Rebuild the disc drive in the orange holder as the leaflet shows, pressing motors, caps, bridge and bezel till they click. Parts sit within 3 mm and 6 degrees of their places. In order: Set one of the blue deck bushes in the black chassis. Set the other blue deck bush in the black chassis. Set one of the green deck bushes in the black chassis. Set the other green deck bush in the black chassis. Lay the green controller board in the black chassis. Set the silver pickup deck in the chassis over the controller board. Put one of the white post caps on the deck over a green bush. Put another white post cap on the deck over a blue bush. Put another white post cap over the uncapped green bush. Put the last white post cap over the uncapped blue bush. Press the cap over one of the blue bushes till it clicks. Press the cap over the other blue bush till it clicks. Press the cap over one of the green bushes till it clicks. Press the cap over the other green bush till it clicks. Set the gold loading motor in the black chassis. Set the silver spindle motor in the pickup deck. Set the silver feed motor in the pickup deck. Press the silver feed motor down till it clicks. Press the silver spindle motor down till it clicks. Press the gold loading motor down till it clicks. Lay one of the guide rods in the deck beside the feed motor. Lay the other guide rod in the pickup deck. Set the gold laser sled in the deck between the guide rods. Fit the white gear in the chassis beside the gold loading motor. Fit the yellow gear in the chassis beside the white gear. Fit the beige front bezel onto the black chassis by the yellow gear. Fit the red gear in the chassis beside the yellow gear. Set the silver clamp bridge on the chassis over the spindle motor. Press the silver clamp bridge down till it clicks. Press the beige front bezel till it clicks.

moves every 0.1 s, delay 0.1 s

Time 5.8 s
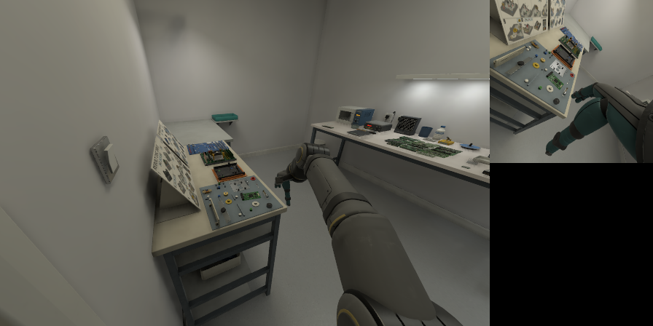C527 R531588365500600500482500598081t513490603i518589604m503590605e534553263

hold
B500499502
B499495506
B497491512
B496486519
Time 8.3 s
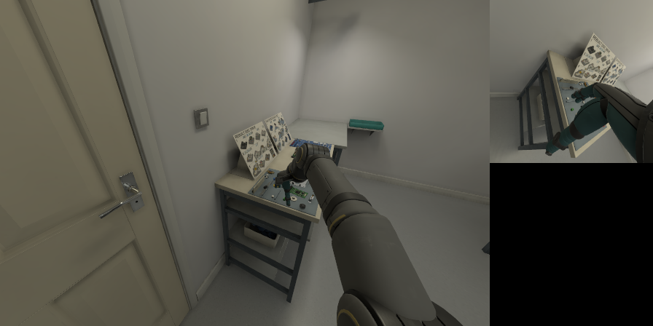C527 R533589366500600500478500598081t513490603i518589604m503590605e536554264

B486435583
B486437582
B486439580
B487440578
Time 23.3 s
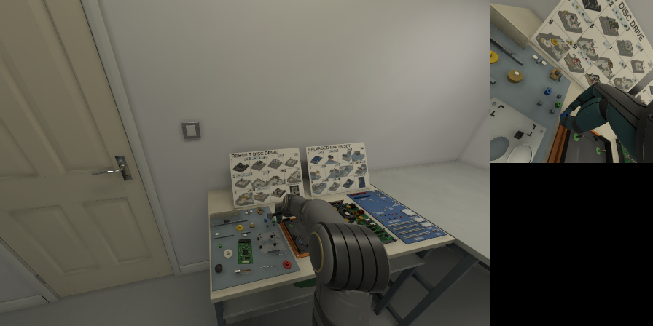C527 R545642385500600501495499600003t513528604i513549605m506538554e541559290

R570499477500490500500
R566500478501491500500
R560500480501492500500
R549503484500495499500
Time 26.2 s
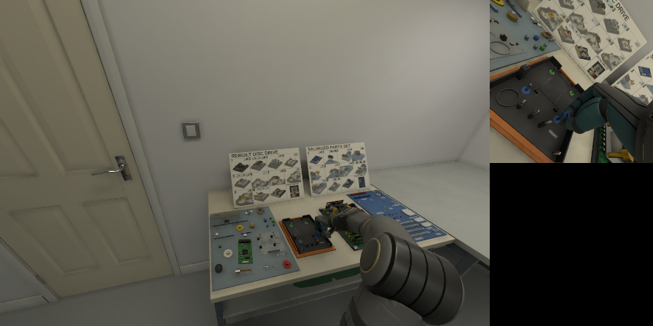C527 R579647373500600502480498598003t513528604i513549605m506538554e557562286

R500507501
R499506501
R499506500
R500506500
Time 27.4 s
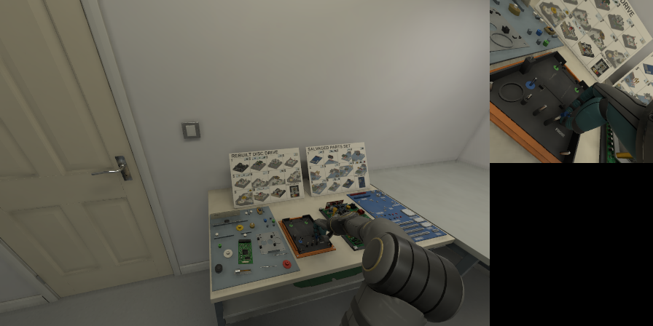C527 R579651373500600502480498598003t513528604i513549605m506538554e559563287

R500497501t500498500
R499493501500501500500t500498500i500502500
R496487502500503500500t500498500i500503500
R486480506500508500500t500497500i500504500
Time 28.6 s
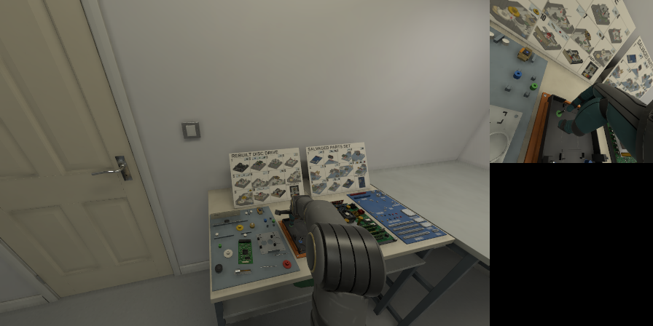C527 R548641387500600499536501593011t512523604i512556605m506537558e532559293

R445500526501526499500m500500502
R452502522501520500500m500500502
R463504516501514500500
R478505509m500500502
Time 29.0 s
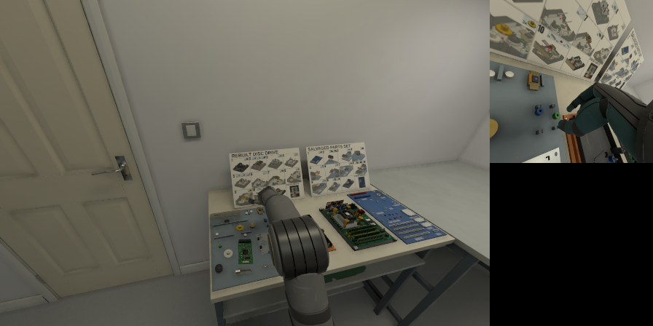C527 R532642395500600500558500582011t512523604i512556605m506536560e522564299

R488504504500504500500
Rm500500502
R499501501
hold
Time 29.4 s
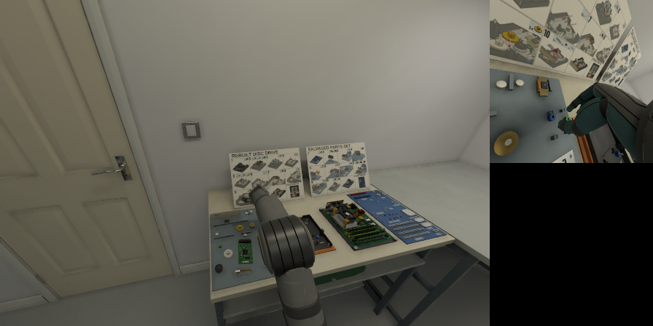C527 R528643396500600500562500578011t512523604i512556605m506536562e518566302

hold
hold
hold
hold
R501499500
hold
hold
R501500500
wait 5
R498507501
R497515502
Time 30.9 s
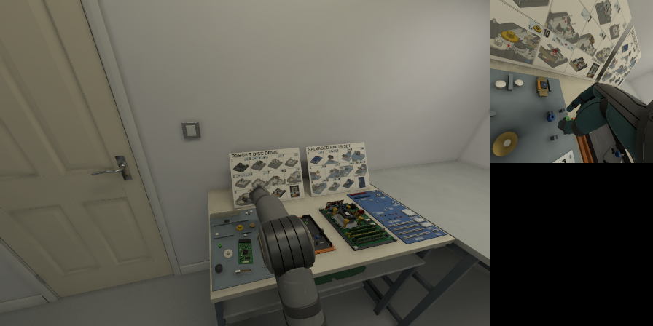C527 R528643397500600500562500578011t512523604i512556605m506536562e518567302

R496520503
R497518503
R498514502
R499510501
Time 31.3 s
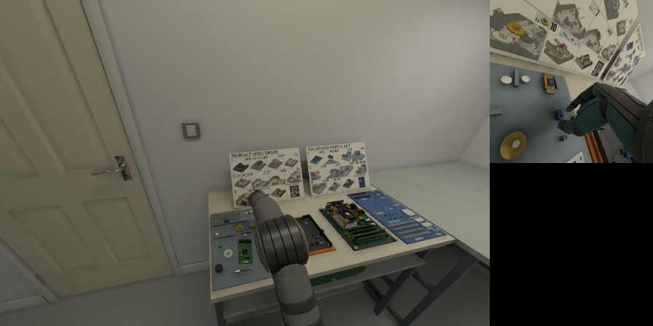C527 R526650398500600500562500578011t512523604i512556605m506536562e516569305

hold
hold
hold
R501500500t500503500i500497500
Rt500505500i500495500
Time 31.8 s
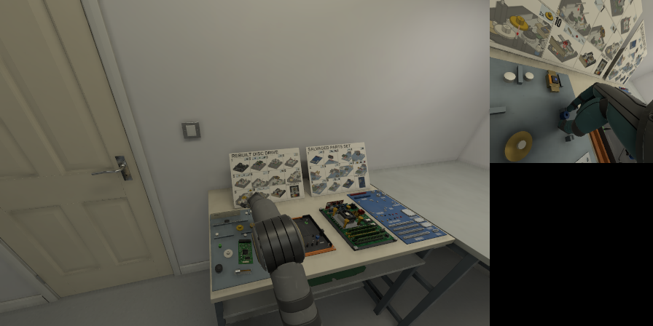C527 R526652398500600500562500578010t512523604i512555605m506536562e515570305

Ri500495500
Rt500505500i501494500
Rt500504500i501494500
Rt501500500i500497500
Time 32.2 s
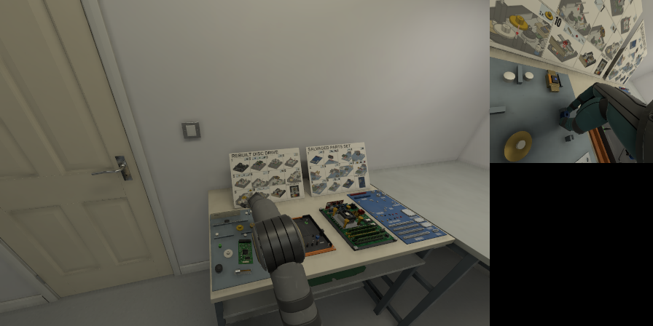C527 R526652398500600500562500578003t512527605i513550606m506536562e515570305

Rt500502499i500497499m500500499
Rm500500498
Rt500503499i500499499
hold
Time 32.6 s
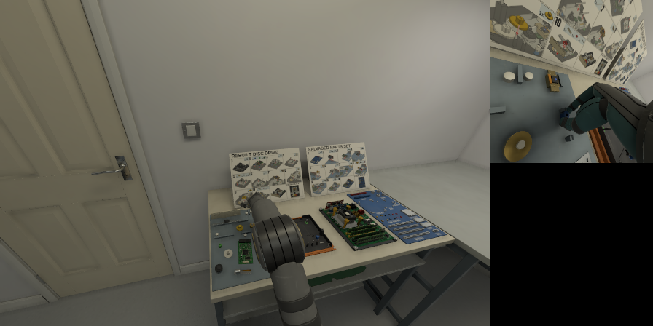C527 R526652398500600500562500578003t512527604i513549606m506536561e515570305

hold
hold
R500498500t501506498i501494498m500500498
R500495500i501493498m500500497
R501491500t501506498
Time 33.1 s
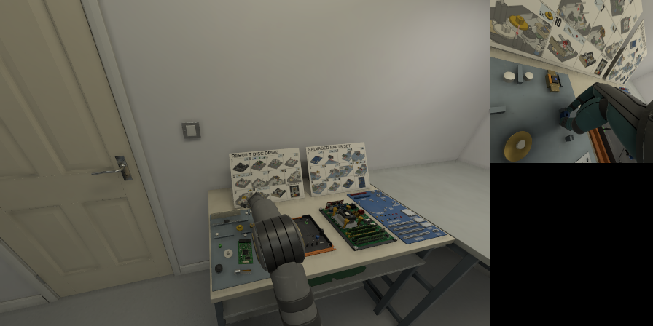C527 R526652398500600500562500578003t513528604i513550605m506536560e515570305

R503486498500499500500m500500497
R507477495500498500500
R514468489500497500500m500500498
R528466478500496500500
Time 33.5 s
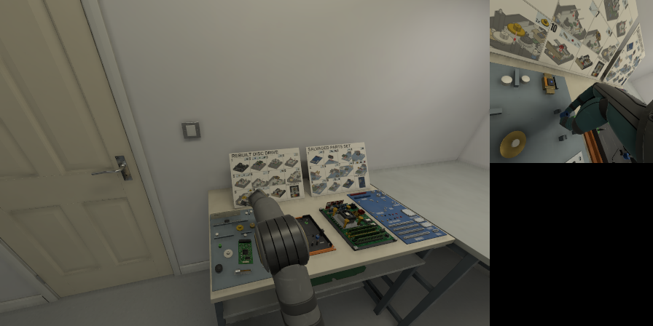C527 R527647397500600500561500579002t513528604i513549605m506536557e517568303

R541469466500494500500m500501498
R551481458500493500500
R555492454501492500500
R553502456500493500500
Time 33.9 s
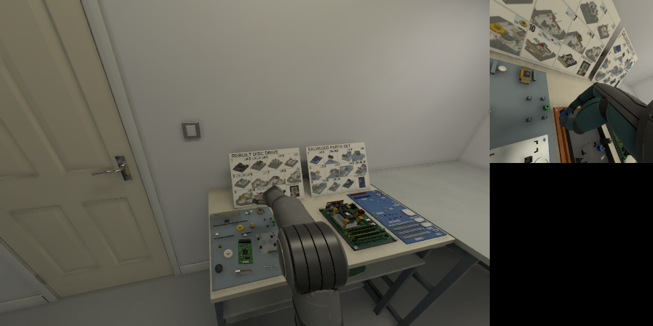C527 R543636384500600501555499584003t513528604i513549605m506537554e528557286

R547508461500494500500
R535516471500496499500
R523522481500497499500
R512520491
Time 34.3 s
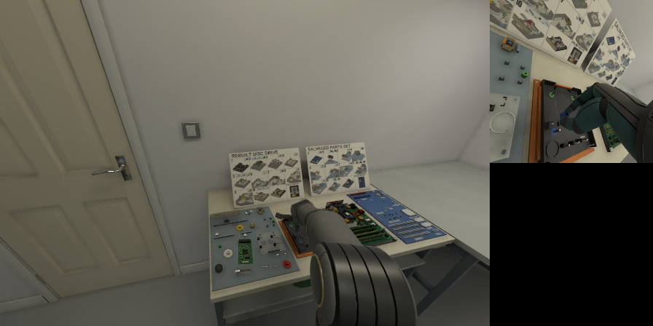C527 R558639370501600502548498588003t513528604i513549605m506537554e533555279

R506513496
R502506500
hold
hold
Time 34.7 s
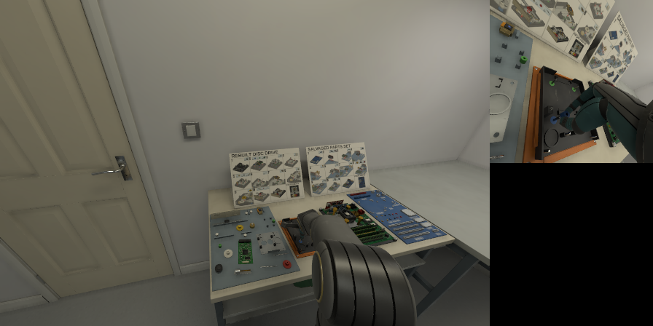C527 R560644369501600502547498588003t513528604i513549605m506537554e533555280

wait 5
R500500500
hold
hold
R500501500
R500503500
R500505500
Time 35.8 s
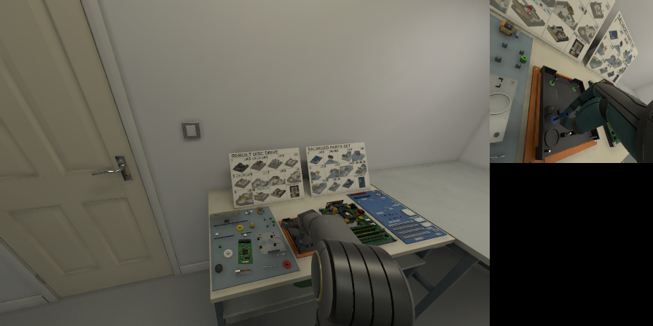C527 R560644369501600502547498588003t513528604i513549605m506537554e533555280

R500506500
R500506501
R501506501
R501506500
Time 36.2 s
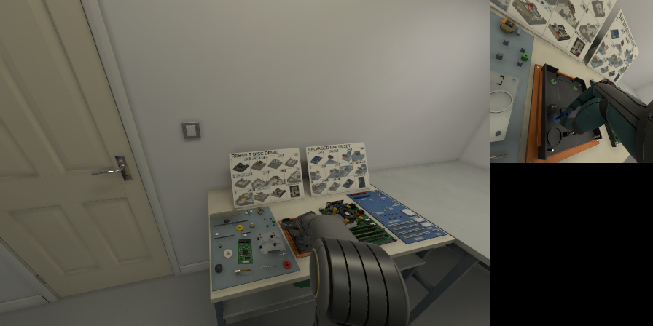C527 R560646369501600502547498588003t513528604i513549605m506537554e533555281

R501507500
R500507500
R500507501
R500506500
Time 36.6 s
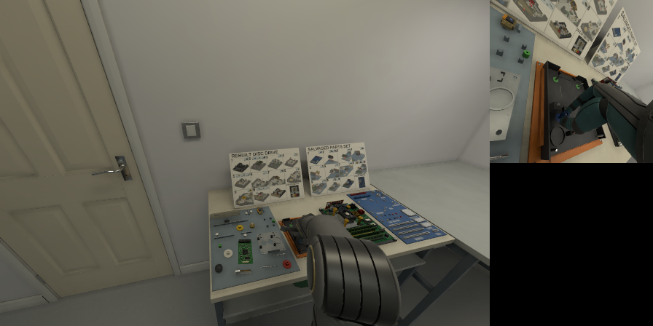C527 R560649369501600502548498588003t513528604i513549605m506537554e532556283

R500505500
R500504501
hold
R500500501
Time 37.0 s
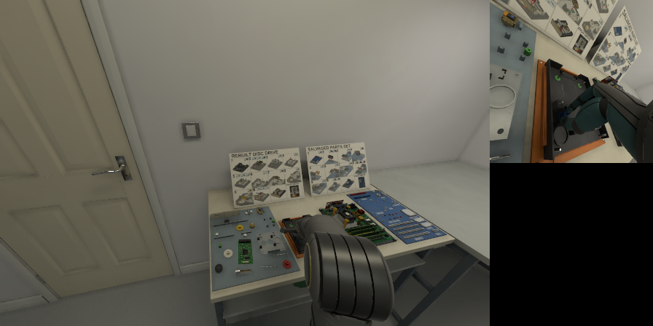C527 R560650369501600502547498588002t513528604i513548605m506537554e532556284

R500500500
hold
hold
hold
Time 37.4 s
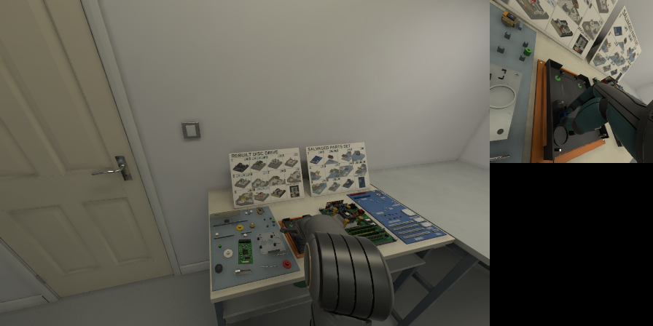C527 R560650369501600502547498588003t513528604i513548605m506537554e532556284

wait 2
R500499500t500502500i500498500
R500498500t500499500i500501500
R500497501t500499500i500501500
R500492501500499500500t500498500i500502500
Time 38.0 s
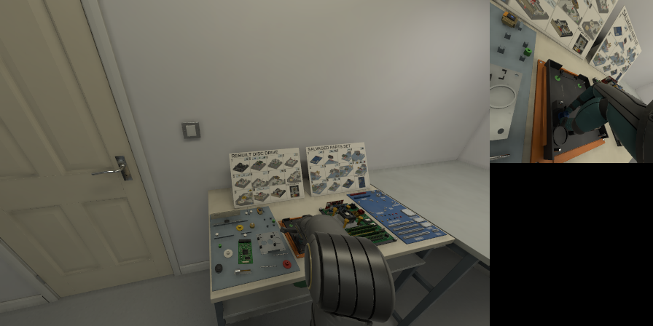C527 R560650369501600501547498588005t513527604i513550605m506537554e532556284

R497486501500498500500t500498500i500502500
R490474500500495500500t500496500i499503500
R478466499500492500500t500497500i499505500m500500502
R457466498500486500500t500499500m500501503
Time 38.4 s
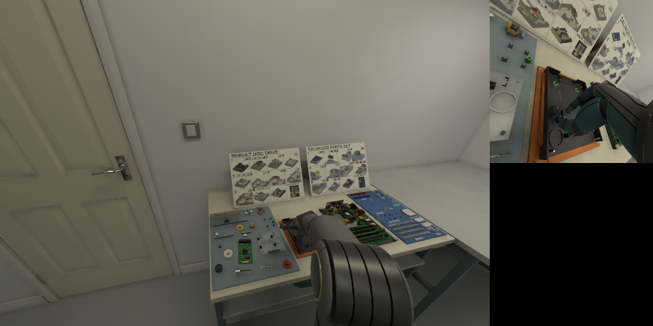C527 R557642369501600502543498590010t512523604i513553605m506537555e533555277

R437474497499481501500i500503500m499501504
R423485496499477501500t500499500
R417494496499475501500t500499500m500498504
R415499496499474500500m500499504
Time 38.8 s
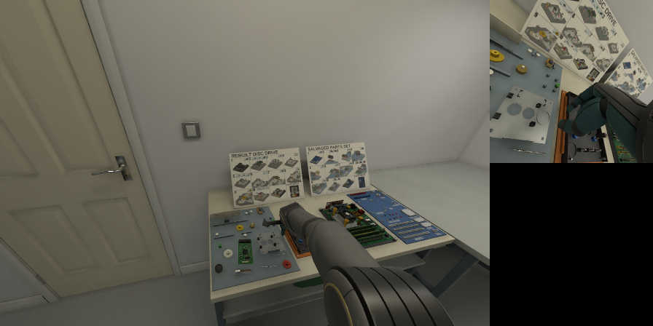C527 R531635368500600501517499599012t512523604i513556606m505538559e533554270

R415500496499473500500m500499503
R415500496500474500500
R417501496500475501500m500500501
R421503496500478501500
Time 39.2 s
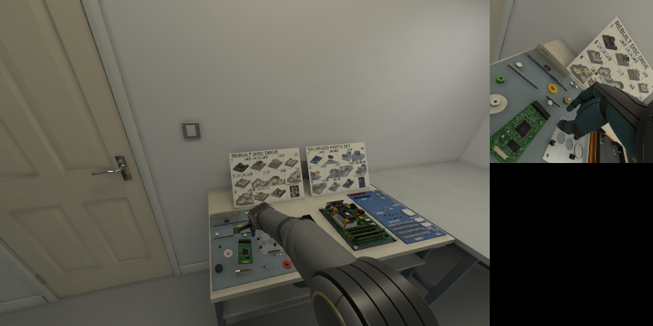C527 R504634366501600501488499599011t512522604i513556606m505537562e531554272

R430507497499482501500
R447516497499486501500
R464522498500491501500
R481520499500495501500
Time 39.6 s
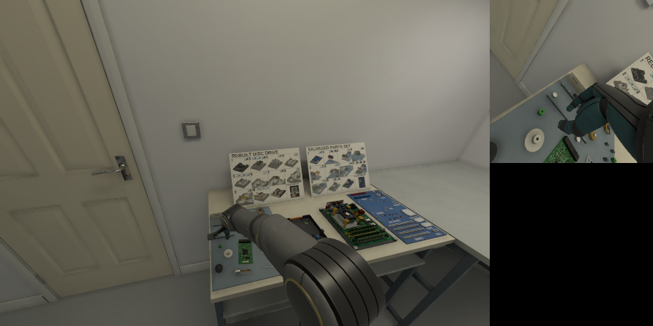C527 R478639365500600500465500594012t512522604i513556606m505537562e524556281

R492514500500497500500
hold
hold
hold
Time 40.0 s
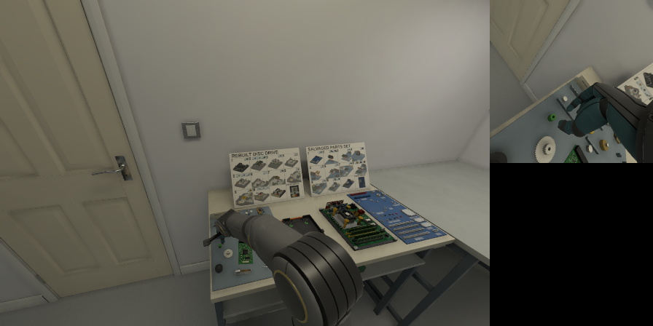C527 R476643365500600500463500593012t512522604i513556606m505537562e522557283

hold
R501500501
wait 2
R498507499
R496514498
R496519498
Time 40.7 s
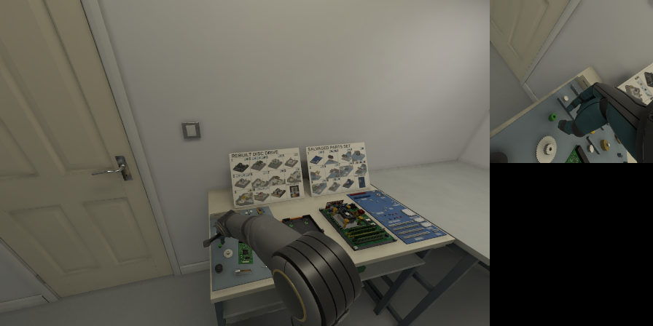C527 R475645365500600500463500593012t512522604i513556606m505537562e521557284

R497519499
R498515499
R500510499
R500505500
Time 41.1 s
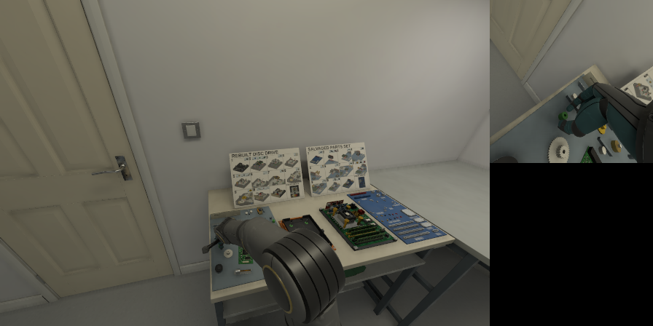C527 R474651364500600500463500593012t512522604i513556606m505537562e519558286

hold
hold
hold
Rt500502501i500496500
Rt500504500i500494500
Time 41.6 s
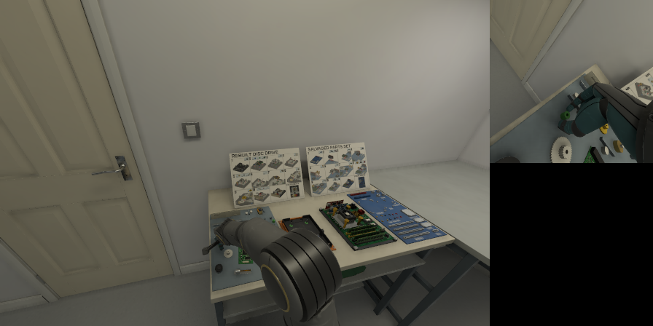C527 R474652364500600500463500593011t512523604i513555606m505537562e518559286

Rt500505500i500494500
Rt500505500i501494500
Rt500504500i501494500
Rt500501500i500498500
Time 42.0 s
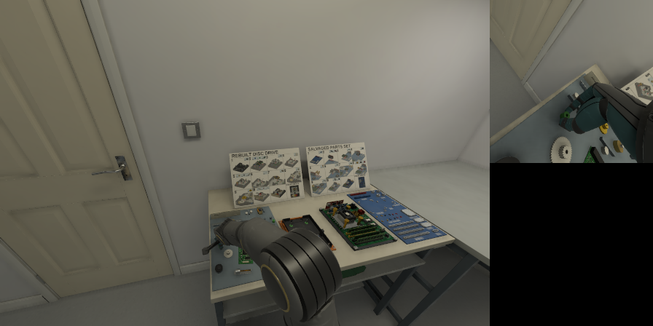C527 R474652364500600500463500593004t512527605i513549606m505537562e518559286

Rt500502499i500497498m500500499
R501500500m500500498
hold
hold
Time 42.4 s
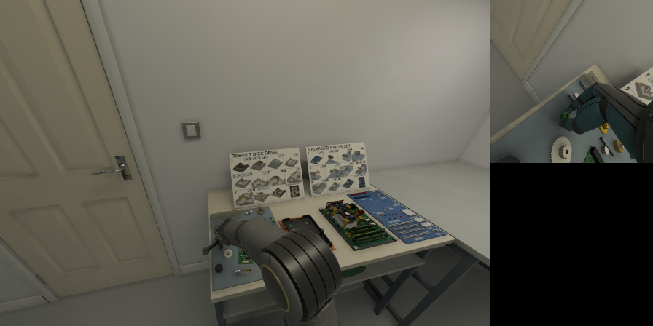C527 R474652364500600500463500593004t512527605i513549605m505537561e518559286

hold
R500498501t501506499i501495499m500500498
R501495501t501507498i501494498m500500497
R502490501500501501500
R506486501500502501500i501493498m500500497
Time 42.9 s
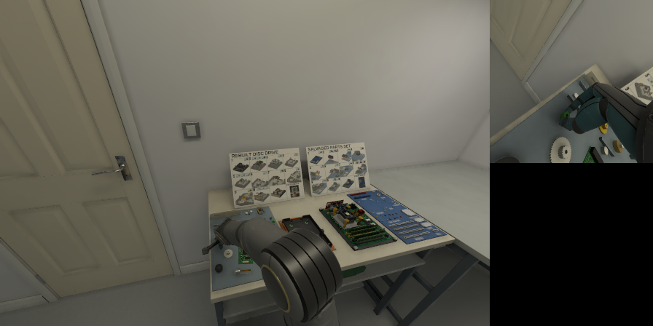C527 R474651364500600500463500593003t513527604i513548605m505537559e518558286

R516480504500504500500
R529476509500507500500m500500497
R550481516500511500500
R567489521500515500500
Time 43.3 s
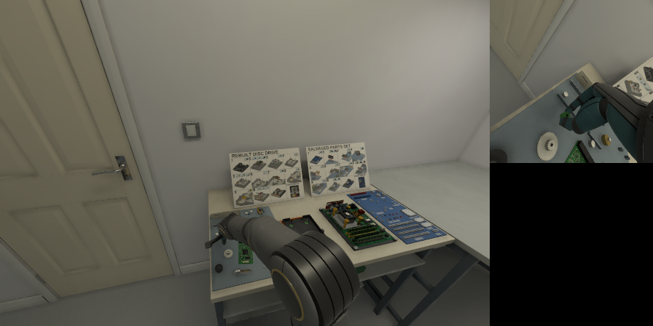C527 R482644366500600500469500595003t513527604i513548605m505537555e524556282

R577496524500518500500
R579499525500520500500
R580500525501522500500
R580500525501523499500
